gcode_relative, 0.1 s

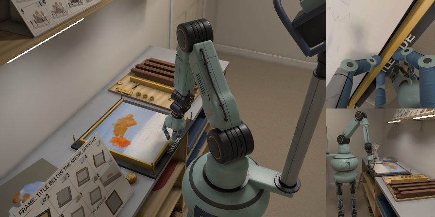R -273 -317 49, 0 -20 -98, 3 98 -20, 28, tips 0 -7 145, 26 15 145, -26 15 146. Base. Camera 870 148 1110, -74 -33 -59, -41 91 1

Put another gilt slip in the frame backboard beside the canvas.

G91 G1 X0.1 Y0.2 Z-1.2 A0.0 B0.0 C0.0 S13.3
